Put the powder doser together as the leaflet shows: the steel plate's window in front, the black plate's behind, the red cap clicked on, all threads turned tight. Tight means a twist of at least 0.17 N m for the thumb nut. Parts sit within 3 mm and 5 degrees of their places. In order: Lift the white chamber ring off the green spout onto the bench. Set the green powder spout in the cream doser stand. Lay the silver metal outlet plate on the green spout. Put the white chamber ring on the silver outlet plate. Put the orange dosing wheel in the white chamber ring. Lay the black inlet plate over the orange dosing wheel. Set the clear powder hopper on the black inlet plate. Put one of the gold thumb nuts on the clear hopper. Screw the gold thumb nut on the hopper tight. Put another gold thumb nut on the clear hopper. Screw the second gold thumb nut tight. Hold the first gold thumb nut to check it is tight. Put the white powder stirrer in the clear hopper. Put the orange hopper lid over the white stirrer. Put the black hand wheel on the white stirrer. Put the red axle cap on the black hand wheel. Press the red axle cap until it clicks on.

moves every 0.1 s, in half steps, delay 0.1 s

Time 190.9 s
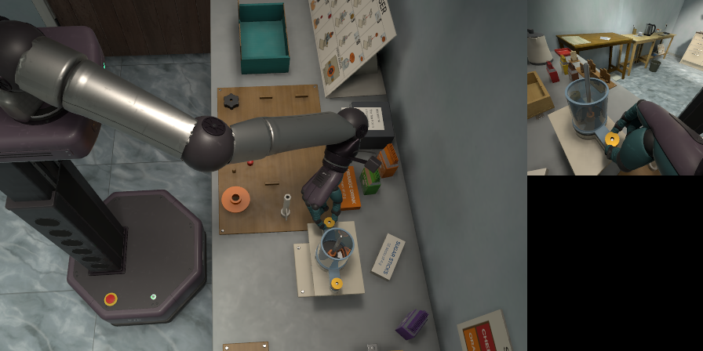C565 R546752337526587458416499446008t514531624i515562626m507545562r490543556l478542551e481674344

Rt507533485
hold
hold
Rt502518494i503482493
Rt499500500i500499500
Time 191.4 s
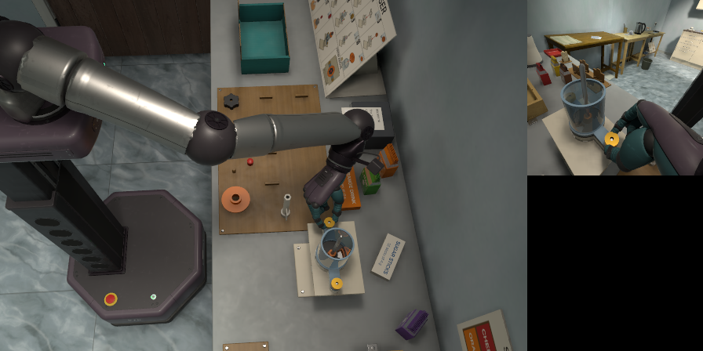C565 R546753337523587456413499451008t515531624i515562626m507545562r490543556l478542551e482675347

Rt499498500i500502500
Rt499496500i500504500
Rt500492499i500508499m500500502r500499502l500499501
Rt500492500i500508499m500497504r501497503l501497503
Rt501495500i500505500m500498507r500499505l501498505
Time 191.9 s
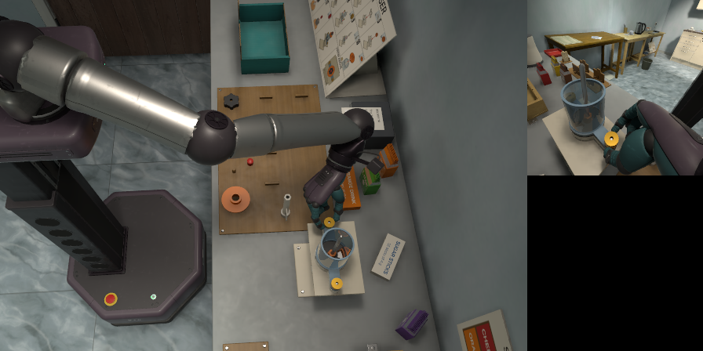C565 R546752337523587456413499451018t514525624i515569625m507545563r490542557l478541551e482675347

Rt501499500i500501500m500498508r500499504
R496498498500494500500r499501505l500500503
R496498498500484500500t500501500m499501505r500499505l500501503
R495498496499472498500l500500503
R496498498499464498500r500499503
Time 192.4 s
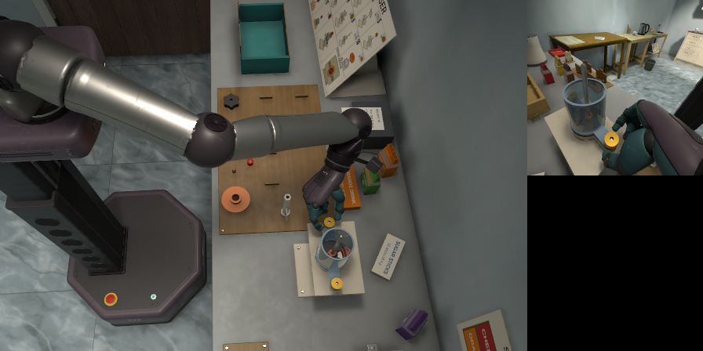C565 R546752337526587458415499447021t515522624i515572625m506543573r490541564l478540557e481674345

R495498496500458500500m500500501
R495498496500456500500l500500501
R494500497500456500500
R495500499500456500500
R496498498500456500500e480484454
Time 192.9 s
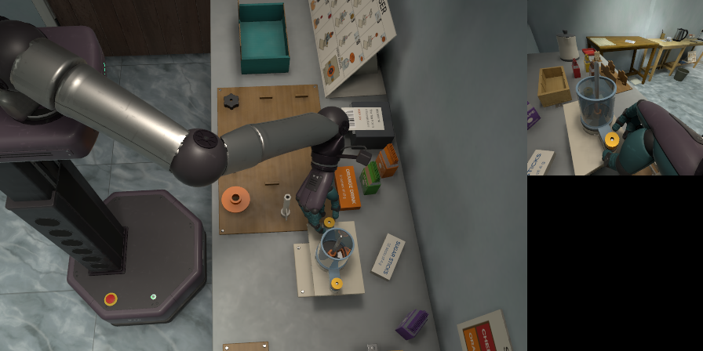C565 R546752336538587467436499423020t515522624i515572625m506543574r490540566l478539559e478670334

R495498496500456500500l501500500
R495498496500458500500
R495498496500458500500
R496500498500460500500
R496498498500464500500
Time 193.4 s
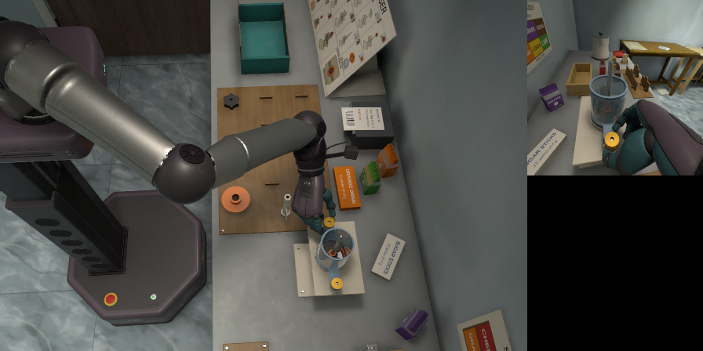C565 R546752336545587479460499408020t515522624i515572625m506543574r490540566l479539559e474665324

R496498498500472500500
hold
hold
hold
R500498500
Rt500504500i500496500
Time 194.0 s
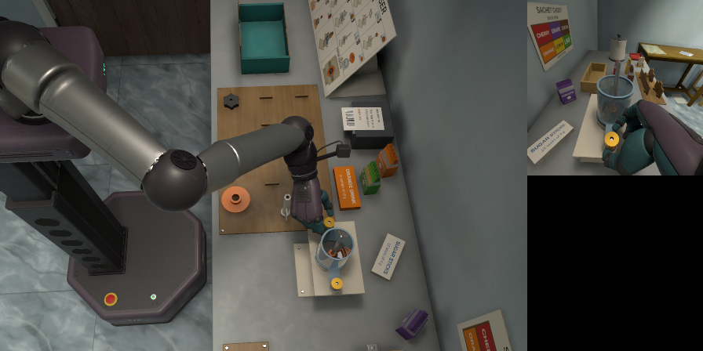C565 R546753336548587488478499402020t515522624i515572625m506543574r490540566l479539559e471662319

hold
Ri500496500
Rt500503500i500496500
Rt500503500i500496500
Ri500496500
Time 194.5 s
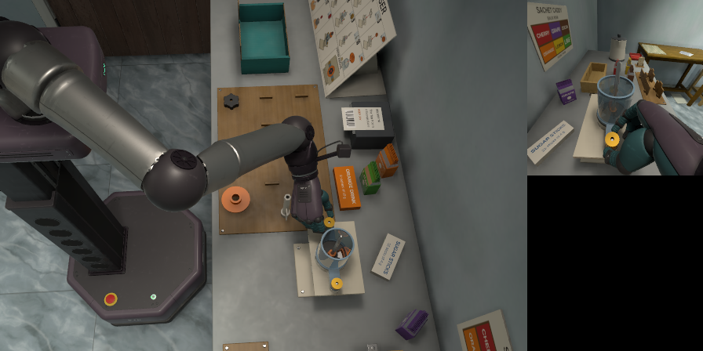C565 R546752336548587488478499403014t515527624i516567625m506543574r490540566l479539559e471662320

Rt500503500i500496500
Rt500503500i500495500
Rt500499500i500499500
Rt501512497i502487496m500500498r500500498l500500499
Rt502525491i504475490m500500497r500500497l500500497
Rt504534486i506468484
Rt504532486m500500497r500500497
Rt504533485i506468484m500500497r500500497l501501498
Rm500500497l501501498
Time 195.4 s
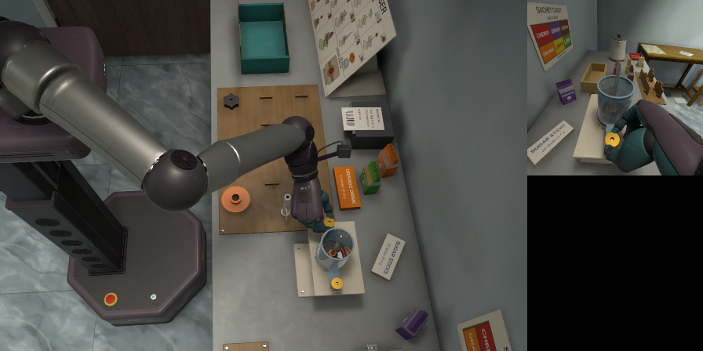C565 R546752336548587488478499403007t515531624i515562625m506544571r490540563l479539556e471662320

R498498501500506500500m500500497r500500497l501501498
R499498503500512500500t504533486m500500497l500500498
R499498503500522500500m500500497r500501497l500500498
R499498503500530500500
R500498504500536500500m500500497r500501498l500501498
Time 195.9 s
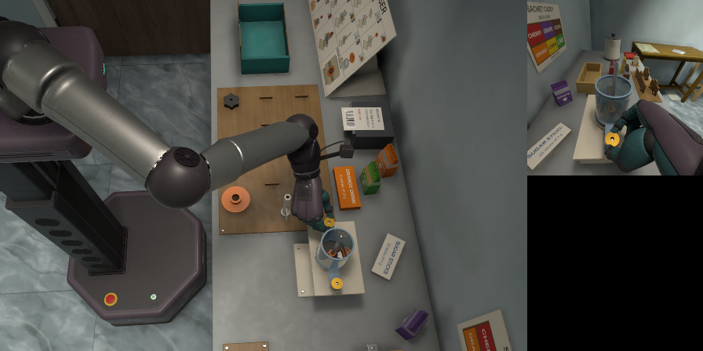C565 R546752336547587484470499405007t514531624i517562625m506544566r490540559l479540553e472663321

R499498505500538500500
R499498505500538500500m500501498r500501498
R498498504500538500500
R499498503500538500500e517528541
R499500503500538500500
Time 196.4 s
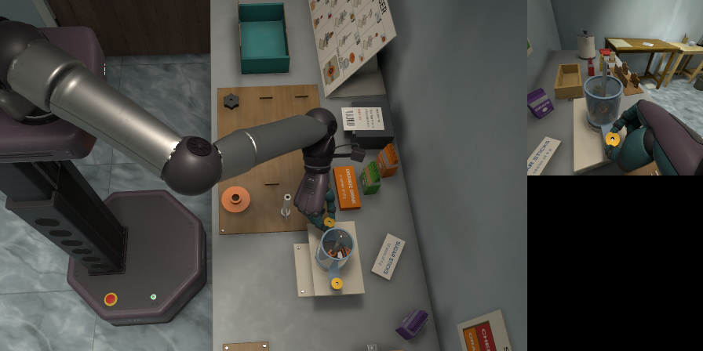C565 R546752336541587472445499417007t513531624i517562625m506545563r490542556l478541551e476667329

R500498504500538500500t507532486i505467484r500502499
R500500504500538500500
R500498504498536501500
R500498504498536501500
R500498504500538500500
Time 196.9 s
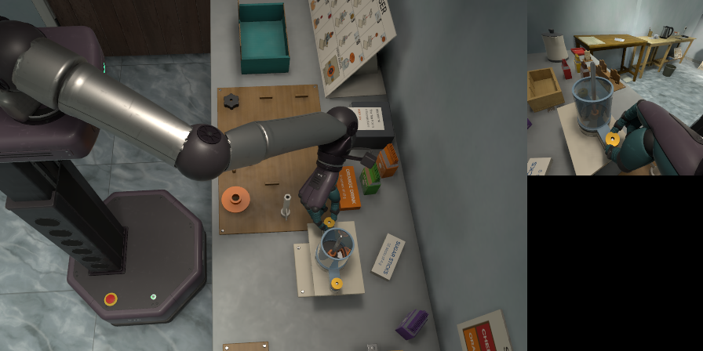C565 R546752337533587463426499433007t513531624i516563625m506545563r490543556l478541551e479672338

R499498503499536498500
R499498503500526500500
Rt508532486
R498498501500504500500
hold
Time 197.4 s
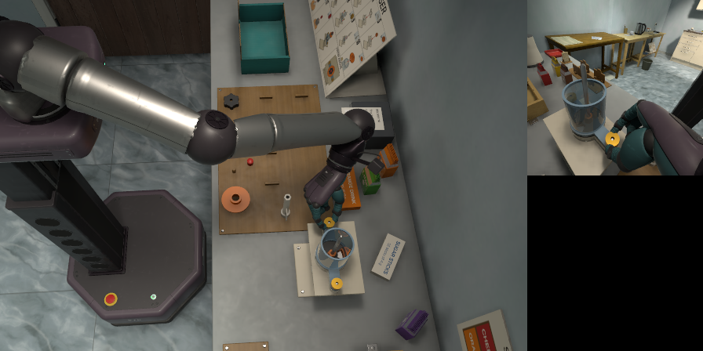C565 R546752337523587456413499451007t514532624i516563625m506545563r490543556l478541551e482675347

hold
Rt504517495i502482494
Rt499500500i500499500
Rt500498500i500502500
Rt500496500i500504500
Rt501490500i500509499m500500502r500499502l500499502
Rt501490500i499510499m500500506r500496504l500499504
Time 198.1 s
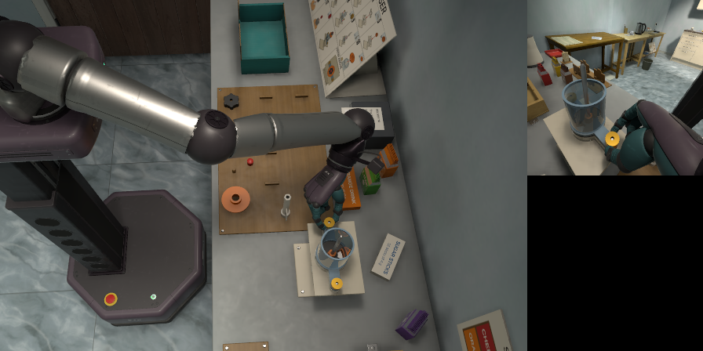C565 R546752337524587456413499451011t514530624i516566626m506545563r490543556l478541551e482675347

Rt501493500i499506499m500498507r500499505l500499503
Rm500499507r500499503l501499505
R496498516i500499500m500500505r499501505
R496498549m500500504l501499504
R505498564m500500502l500500502
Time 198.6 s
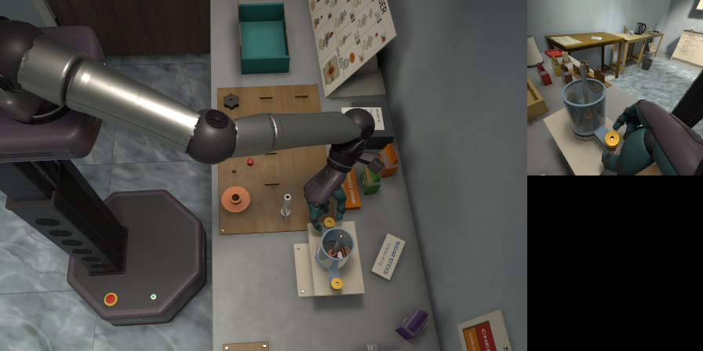C565 R546752337523587456413499451024t515520624i515574625m506543572r490541561l479540557e482675347

R525500550t500501501r500500502
R543500526l500500501
R549500504
R540496489r500499501
R519496484
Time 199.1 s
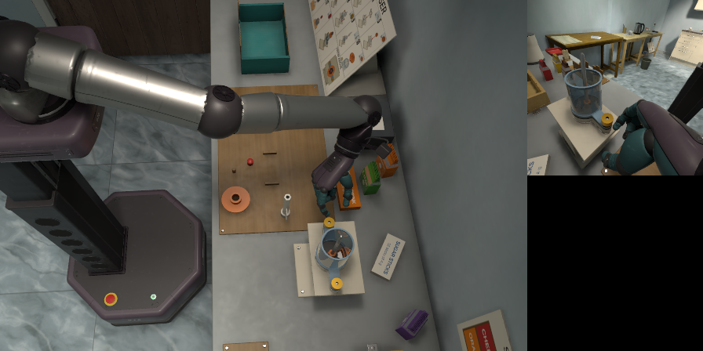C565 R552753346523587456413499451023t515521625i515574625m506543574r490541565l478539560e484677365

hold
hold
R497498495
hold
hold
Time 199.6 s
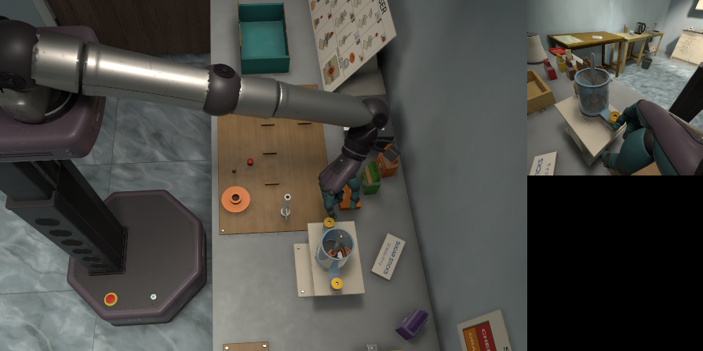C565 R555752344524587456413499451023t515521625i515574625m506543574r490540566l478539560e484680376

R498498501500492500500
R494496501500484500500
R490496499500478500500
R487496498500472500500
R488498500500466500500
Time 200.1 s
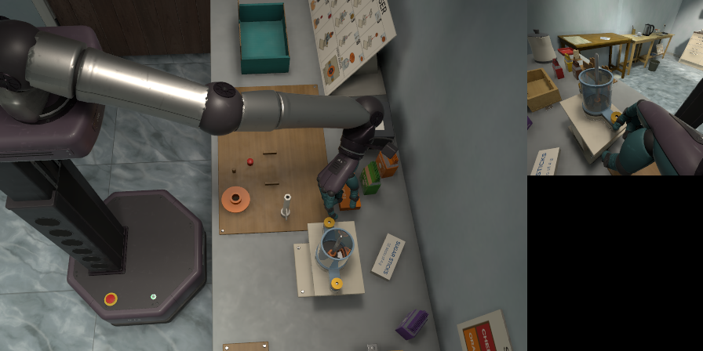C565 R555752344527587458417499444023t515521625i515573625m506543574r490540566l478539560e485676363

R491498501500460500500
R490500499500456500500
R495500487502462499500i500500501
R502500468502472499500e489492449
R500498452e484496452
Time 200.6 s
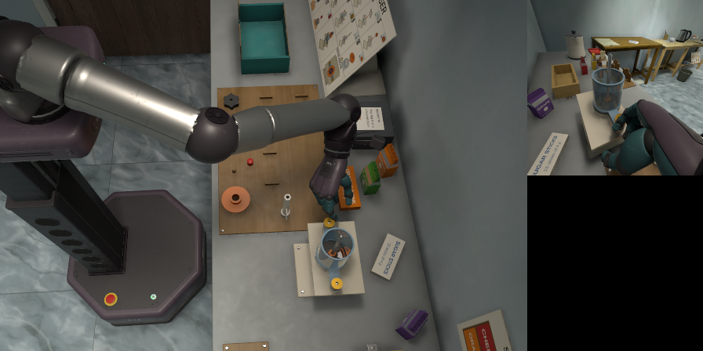C565 R554752344538586468437499422022t515521625i515571625m506543574r490540566l478539560e482671346

R484498440500494500500i499504501
R458498455i499504500
R438498481i499502500
R442498499500494500500i500500499
R464500502500486500500
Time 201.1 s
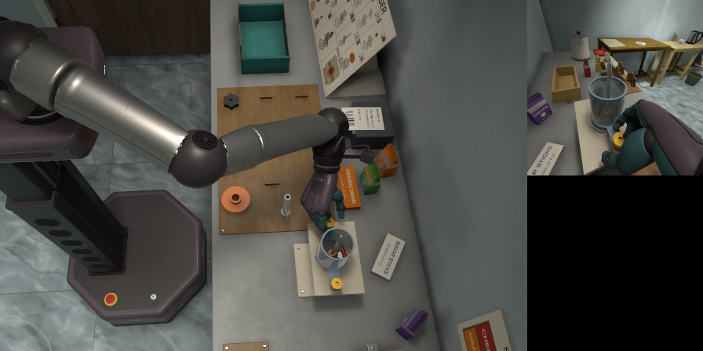C565 R548752336540586470441499420023t515521625i515574626m506543574r490540566l478539560e478669333

R487500498500474500500
R498500497500466500500
R500498496500460500500
R497498495500458500500
R495498496500462500500
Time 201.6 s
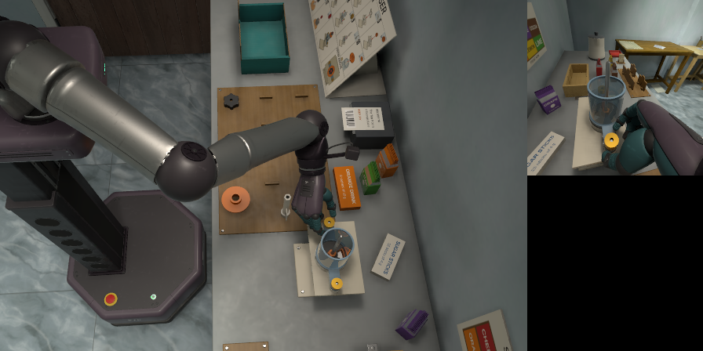C565 R546752336546586479459499409023t515521625i515574625m506543574r490540566l478539560e474665325

R496500498500466500500e478488466
R497500499500476500500
hold
hold
hold
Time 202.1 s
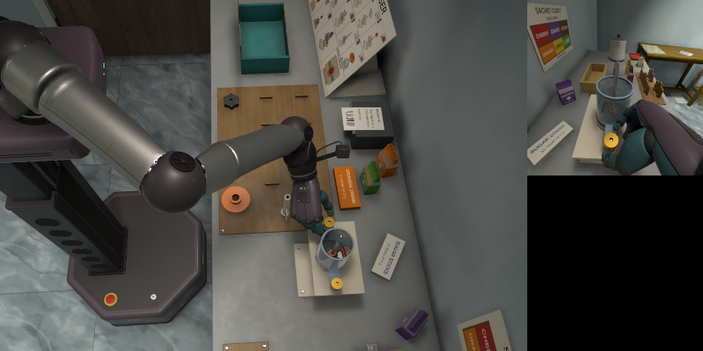C565 R546752336549587488478499402023t515521625i515573625m506543574r490540566l478539560e471662319

hold
R497498499
Ri500499501
R499498498
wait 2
Ri500500499
hold
Ri500501499
R498498501
Rt500503499i500501500
Rt500507500i500497501
Rt500506500
Ri500496500
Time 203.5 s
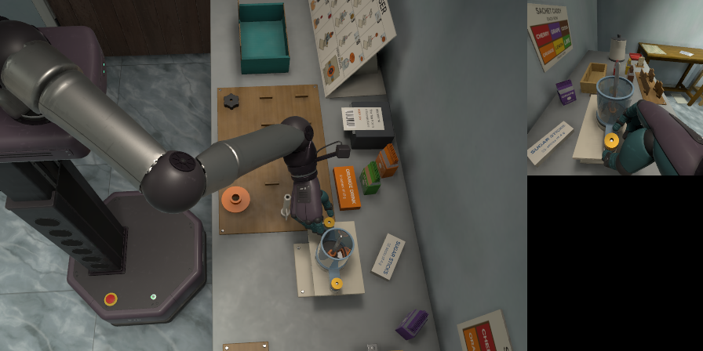C565 R546752336549586488478499403020t515523624i515572625m506543574r490540566l478539560e471662319

Rt500505500i500494500
Rt500501500i500494500
Ri500495500
Ri500494500
Ri500494500
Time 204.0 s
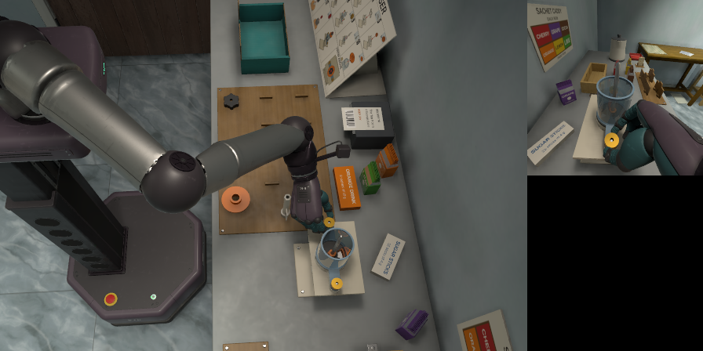C565 R546752336549586488478499402012t515527625i515564626m506543574r490540566l478539560e471662319

Ri500494500
Rt501511497i502491497l500500499
Rt503525492i504480491m500500497r500500497l501500497
Rt504536485i506469484
Rt504536485i506468483m500500497r500500497
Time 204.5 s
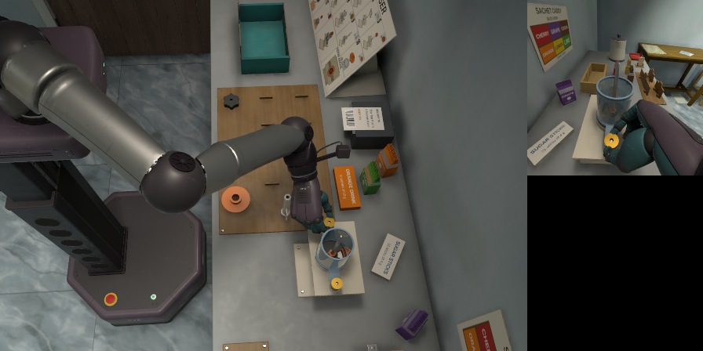C565 R546752336549587488478499403009t515529624i516561625m506543572r490540564l479539558e471662319

Ri506467483m500500497r500500497l501500497
R497498502500504500500m500500497
R497498502500508500500m500500497r500500497
R498498504500518500500m500500497r500501497l500500498
R498498504500528500500
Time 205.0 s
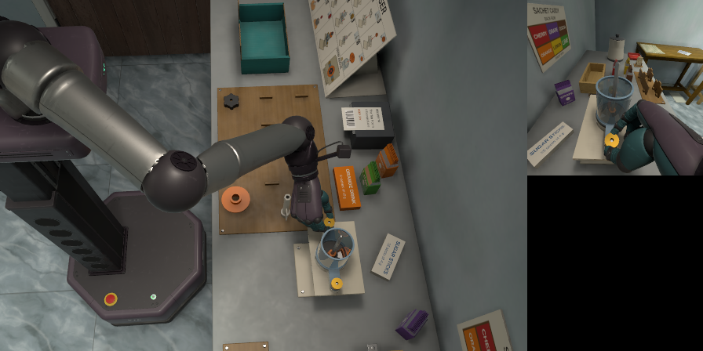C565 R546752336549586487476499403008t514529624i515561625m507544568r490540561l479539555e471663319

R498498504500538500500m500500497r500501497l500500498
R498498504500542500500
R499498505500542500500t507535485m500500497r500501498l500501498
R498498504500542500500
R499498505500542500500
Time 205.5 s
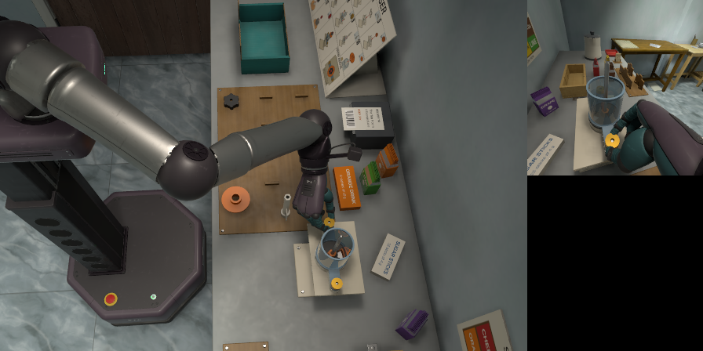C565 R546752336543586474450499413008t512530624i516561625m507544564r490541557l479540552e475666326

R498498504498542501500t509534485m500501499r500501499l500501499
R500498504498540501500
R500498504500540500500
R500498504500542500500
R499498503500542500500
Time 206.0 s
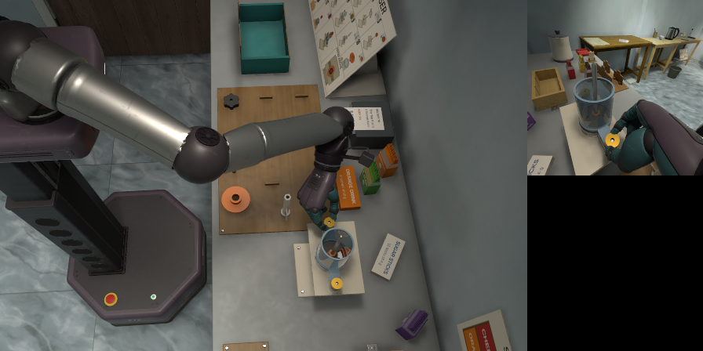C565 R546752336534587463427499432008t512530624i516561626m507545563r490542556l478541551e479671336

R499498503500534500500
hold
hold
Rt511534486r499501500l500501500
hold
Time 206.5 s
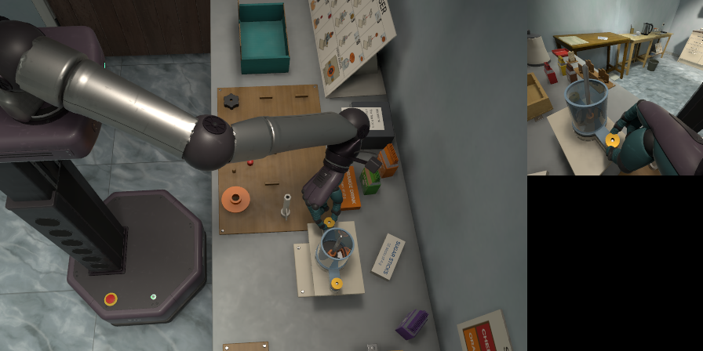C565 R546752336526587458416499446008t511530624i516561626m507545563r490542556l478541551e481673343

Rt511532487i506468484
Rt505516495i502484494
Rt499500500i500501500r501499500l500499500
Rt500498500i500502500
Rt500496500i500504500
Rt501492500i499509500m500499503r500499502l501499502
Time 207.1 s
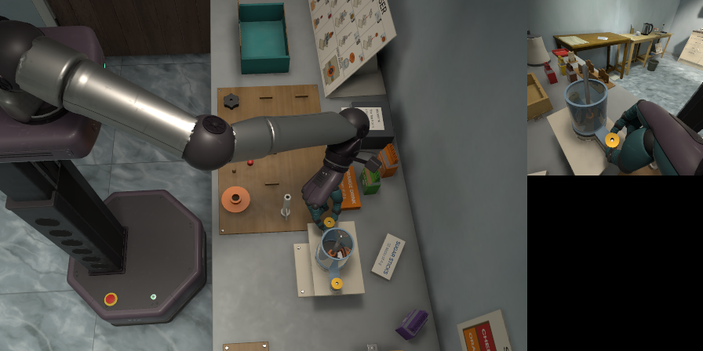C565 R546752336526587458416499446012t511528624i516564626m507545563r490542556l478541551e481673343

Rt502492500i499509499m500499506r500499504l501498505
Rt503496500i500506499l501499504
Ri500501499m500500506r500499506
R497498499500494500500t502501500i500499500m500500506l501500504
R495498499500482500500r500499504
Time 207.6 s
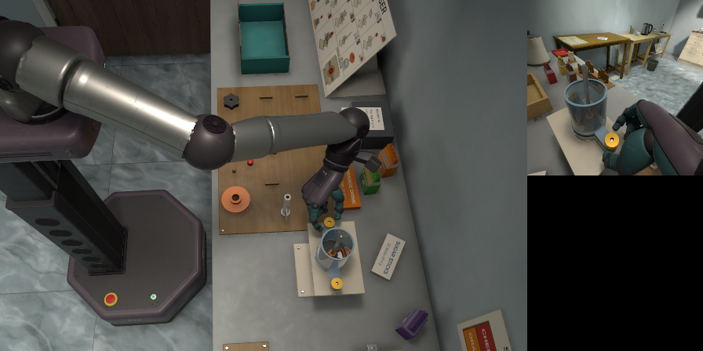C565 R546752337526587457416499446022t514521624i515572625m507543570r491540562l478540555e481673344

R495498496500470500500l500499504
R495498496500462500500r500500502l500500502
R495498496500458500500t500501500l500500501
R494500497500456500500e480484449
R495498496500454500500
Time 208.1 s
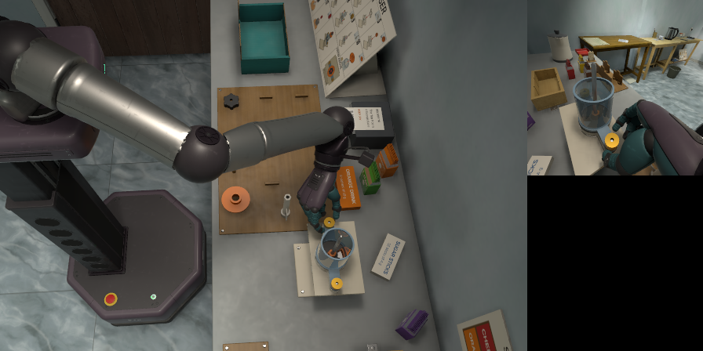C565 R546752336535587465431499428021t515522624i515572625m507543574r491540565l479539559e479670336

R495500496500454500500m499500501
R495498496500454500500
R495500496499456498500
R496498498500458500500
R496500498500462500500
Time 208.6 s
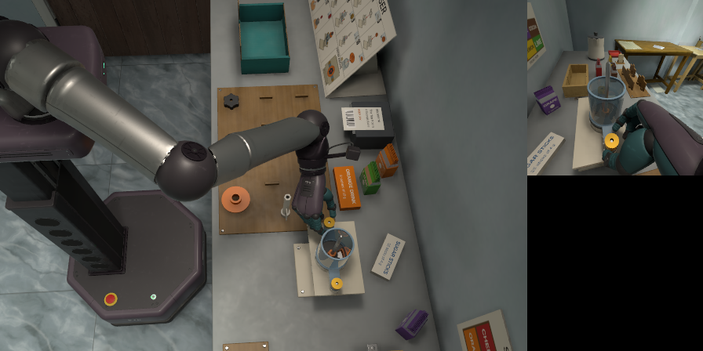C565 R546752336545586478459499409020t515523624i515572625m506543574r491540566l479539559e474665325

R496498498500472500500
hold
hold
hold
R499498503
Rt500504500i500496500
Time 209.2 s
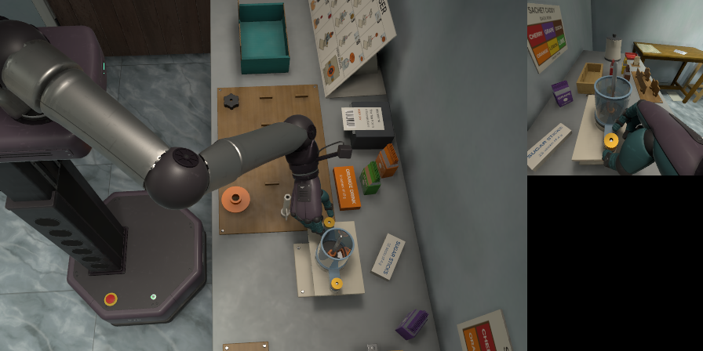C565 R546752336548586485473499404020t515523624i515572625m506543574r491540566l479539559e472662321

hold
Ri500496500
Rt500503500i500496500
Rt500503500i500496500
Ri500496500
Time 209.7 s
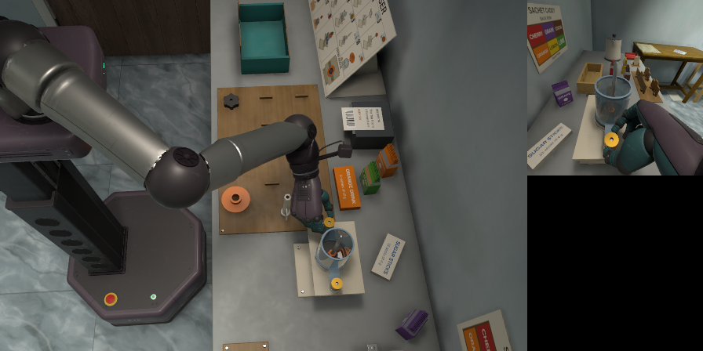C565 R546752336548586485473499404014t515527624i516567625m506543574r491540566l479539559e472662321

Rt500498500i500496500
Ri500498500
Rt501512497i501488496m500500499r499500499l500500499
Rt502526492i503477491m500500497r499500497l500500497
Rt504535486i506468484
Ri506469485m500500497r500500497l501501497
